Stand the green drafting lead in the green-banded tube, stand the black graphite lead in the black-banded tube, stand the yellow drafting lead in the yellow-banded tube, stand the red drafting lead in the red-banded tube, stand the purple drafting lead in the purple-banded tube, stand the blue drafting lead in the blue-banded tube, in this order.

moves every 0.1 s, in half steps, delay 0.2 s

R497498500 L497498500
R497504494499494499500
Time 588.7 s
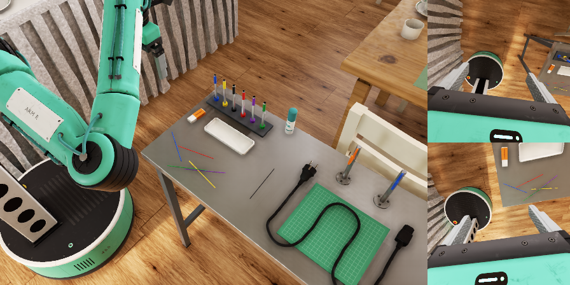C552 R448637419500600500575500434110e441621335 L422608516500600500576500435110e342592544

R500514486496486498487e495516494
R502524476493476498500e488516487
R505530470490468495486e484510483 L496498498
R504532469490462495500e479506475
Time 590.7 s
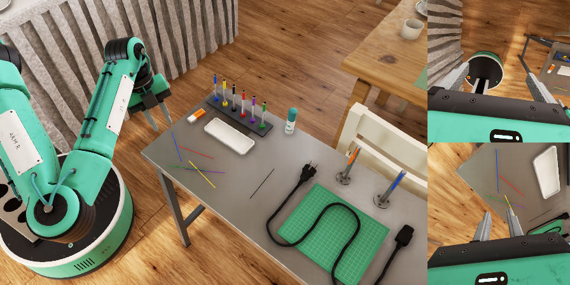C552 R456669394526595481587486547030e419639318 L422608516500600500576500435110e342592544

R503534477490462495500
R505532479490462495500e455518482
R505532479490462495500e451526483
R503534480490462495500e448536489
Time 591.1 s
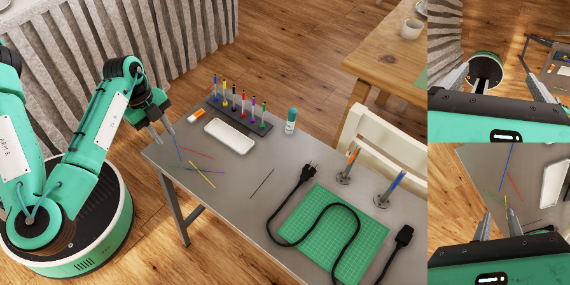C552 R458677389533593482570488570030e410641313 L422608516500600500576500435110e342592544

R503536480489462494500e444546493
R503536483489462494500e441554498
R502536484490462495500e436554502
R502534487492466497500e440548504
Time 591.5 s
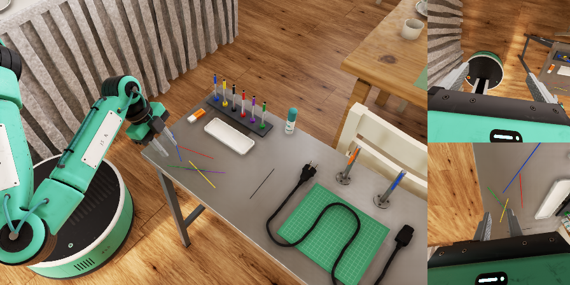C552 R459685385541590485547493588030e398649310 L422608516500600500576500435110e342592544

R500530489492470497500e449540504
R500522494493476496500e466524502
R499514499496484498500e482508498
R497506500499492499500
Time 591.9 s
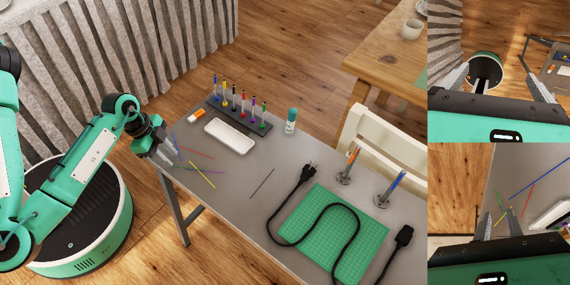C552 R460692382546588490525499597030e386659311 L422608516500600500576500435110e342592544

hold
R497498500
hold
hold
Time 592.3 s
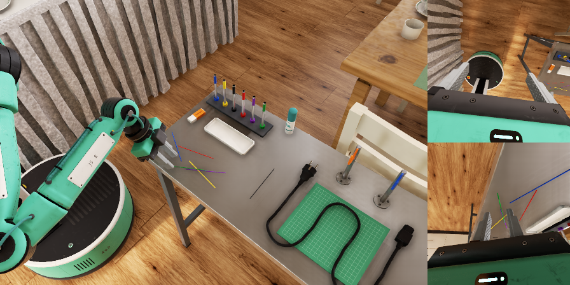C552 R460694382547588491520500598030e383660310 L422608516500600500576500435110e342592544

hold
hold
R496496498
hold
R497496500
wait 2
R493512504499500499487
R490524510497498500500
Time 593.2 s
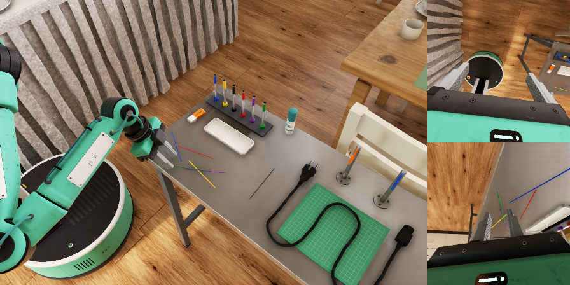C552 R460693382547588491520500598030e382660310 L422608516500600500576500435110e342592544

R490530510
R494528505500500500500
R496522501
R496514501
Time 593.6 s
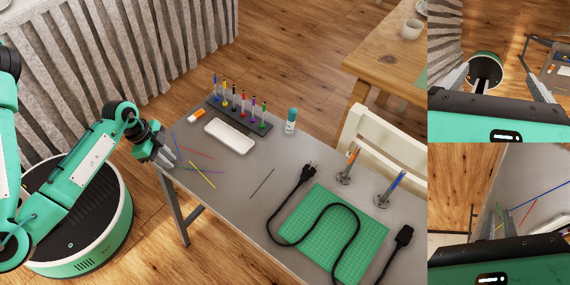C552 R458699384547588490519501598017e383660311 L422608516500600500576500435110e342592544

hold
R497502500
R497502500500500500483
hold
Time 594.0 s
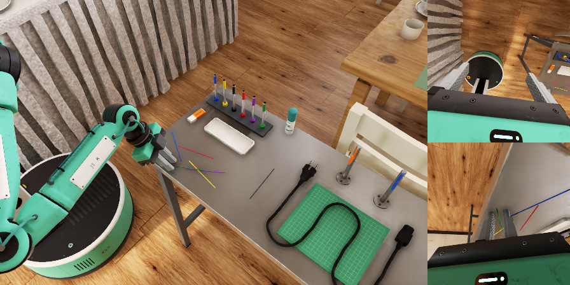C552 R458701384547587490519501598017e382661311 L422608516500600500576500435110e342592544

hold
hold
hold
hold
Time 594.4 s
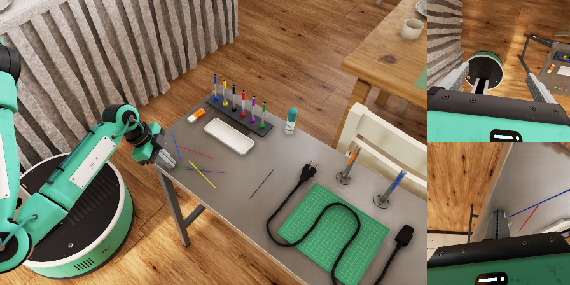C552 R458701384547587490519501598001e382661311 L422608516500600500576500435110e342592544

hold
hold
hold
R500488497503502503500
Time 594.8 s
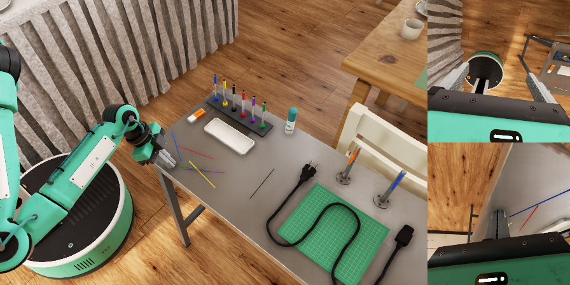C552 R458701384547587490519501598001e382661311 L422608516500600500576500435110e342592544

R501472499506506503500
R507458502511510506500
R513452505518514508500
R517450506524520511500
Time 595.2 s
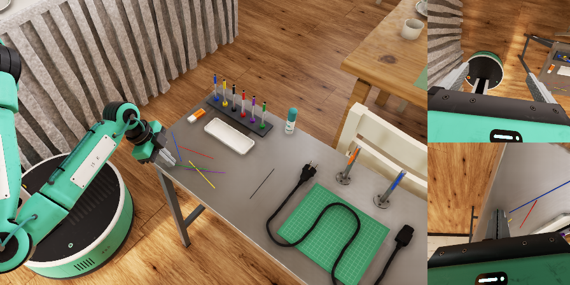C552 R459698384546589491522498598001e382661311 L422608516500600500576500435110e342592544

R520452506527522513500
R522454506527524513500
R525456506527524513500
R527456508527524513500
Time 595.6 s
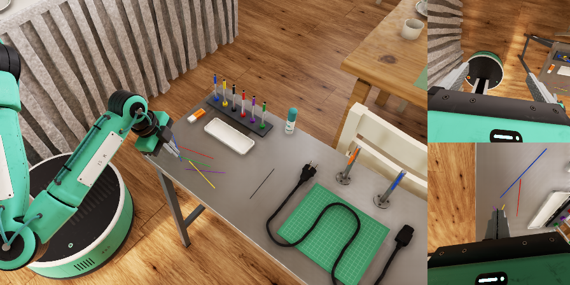C552 R463688385537593502536484592001e386664314 L422608516500600500576500435110e342592544

R528458509527522513500
R528460509527522513500e537494510
R529460511527524513500e535484502
R529462511528524512500e534492509
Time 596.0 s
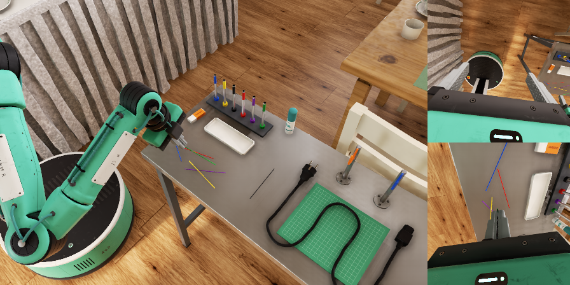C552 R469679387529595515554471579001e393668318 L422608516500600500576500435110e342592544

R531462512529524514500
R532464514528524515500
R532464514527524513500
R532464514528522512500
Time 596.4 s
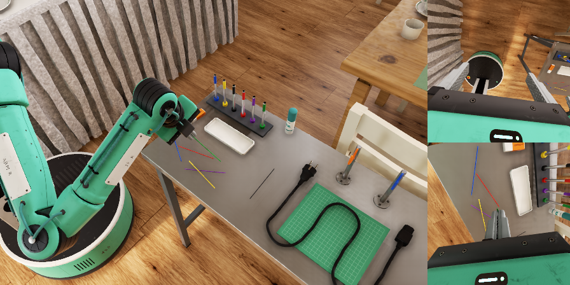C552 R476671390523593530570463561001e400667320 L422608516500600500576500435110e342592544

R534466515528522512500
R534466515528524512500
R534468515527524513500
R535468517527524513500
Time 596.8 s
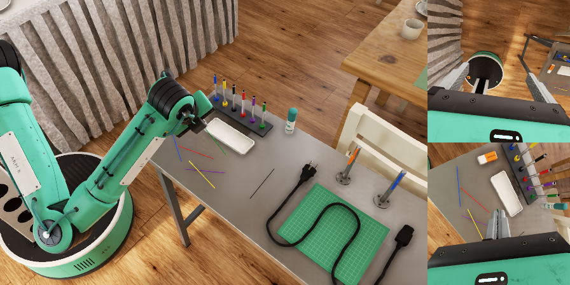C552 R483664393521587544582460541001e406668325 L422608516500600500576500435110e342592544

R536468518528524512500
R538470517528524512500
R538472517528524512500
R536472518528522512500
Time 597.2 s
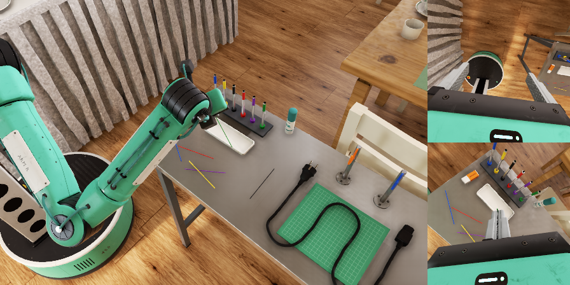C552 R492658396522579557591463517001e411669329 L422608516500600500576500435110e342592544

R536474518528524512500
R539474518528524515500
R540476520528524515500
R540478520528524512500
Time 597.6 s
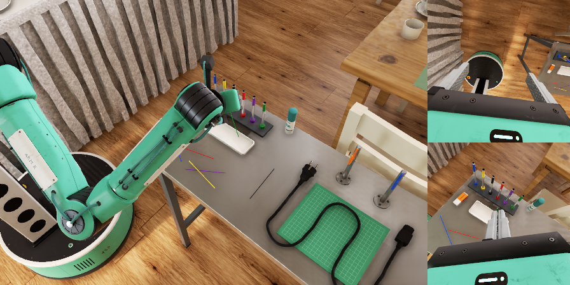C552 R500653400525568568595471494001e415670333 L422608516500600500576500435110e342592544

R540480520528524512500
R542482521528524512500
R542484521528522512500
R538490519524520511500
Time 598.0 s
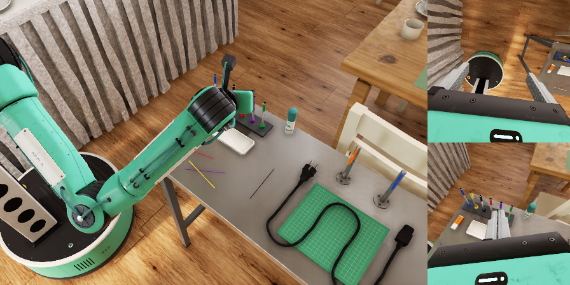C552 R510649404531556576595484473001e419672338 L422608516500600500576500435110e342592544

R532492516520518509500
R521496510514514506500
R511496506510508505500
R504496504
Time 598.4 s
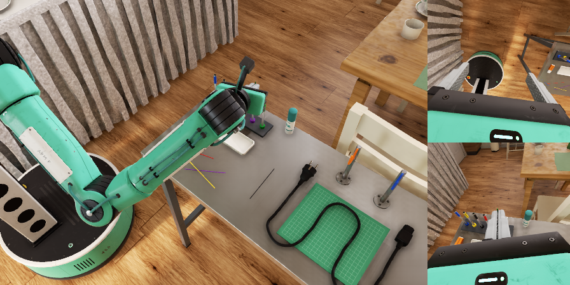C552 R518647407538546580591497458001e421674343 L422608516500600500576500435110e342592544

hold
hold
R496498498
hold
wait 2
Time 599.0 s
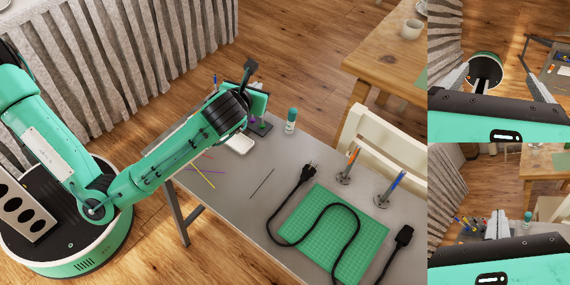C552 R519648408539545580590500456001e422675344 L422608516500600500576500435110e342592544

hold
R496496498
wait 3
R507486513e513486499
R516476526e524476502
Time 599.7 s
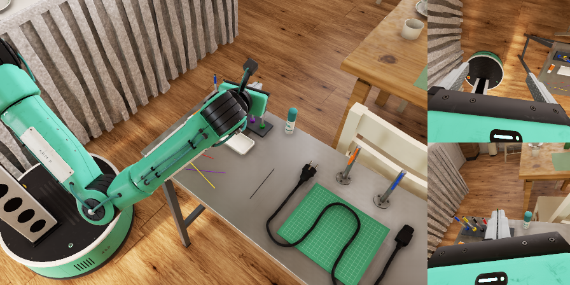C552 R519647408539545580590500456001e422675344 L422608516500600500576500435110e342592544

R519476526e527474505
R516484523
R512492519
R508498514
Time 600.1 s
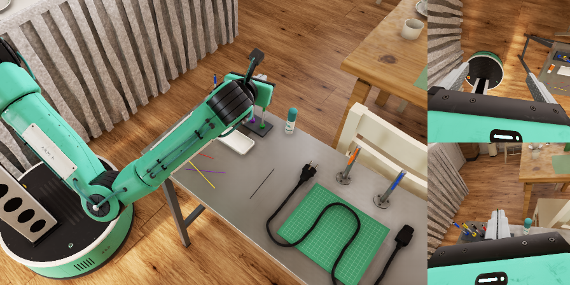C552 R523644412539545580590500456001e425671344 L422608516500600500576500435110e342592544

R505502511
R503502509
R501500504
R499498501
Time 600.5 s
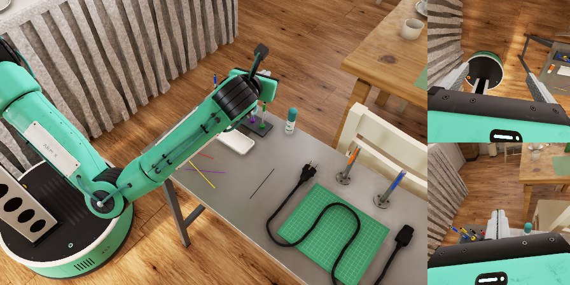C552 R525644415539545580590500456001e428670346 L422608516500600500576500435110e342592544

R497500500
R497504500
R497506500
R497508500
